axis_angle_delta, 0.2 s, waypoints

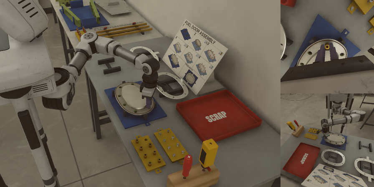R 657 -40 915, 0 0 -100, -65 -76 0, 16. Base. Camera 191 -951 1788, 33 71 -62, 91 -41 1

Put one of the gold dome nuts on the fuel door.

position: 0.0 0.0 -0.5; rotation: 0.33 -0.91 -0.25 0.1; gripper: 0.0
base: 0.0 0.0 0.0
